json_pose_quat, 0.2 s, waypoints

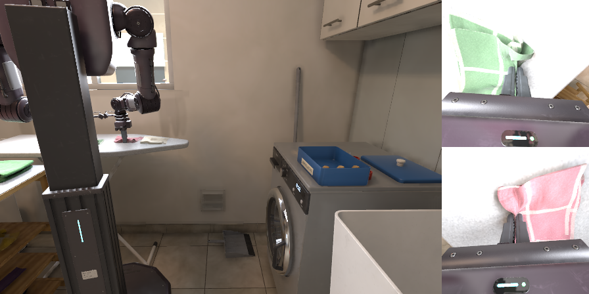R 482 -65 45, 5 -2 -100, 98 -20 6, 2. L 468 125 44, 5 1 -100, -98 -20 -5, 2. Base. Camera -887 -279 407, 93 -23 -30, -24 -97 0
{"right": {"position": [0.482, -0.065, 0.045], "rotation": [0.023, 0.774, 0.633, 0.016], "gripper": 0.002}, "left": {"position": [0.468, 0.125, 0.044], "rotation": [0.021, -0.775, 0.631, -0.016], "gripper": 0.002}, "base": [0.000, 0.000, 0.000]}

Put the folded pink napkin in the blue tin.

{"right": {"position": [0.484, -0.065, 0.051], "rotation": [0.020, 0.774, 0.633, 0.013], "gripper": 0.000}, "left": {"position": [0.470, 0.126, 0.050], "rotation": [0.017, -0.775, 0.631, -0.013], "gripper": 0.000}}
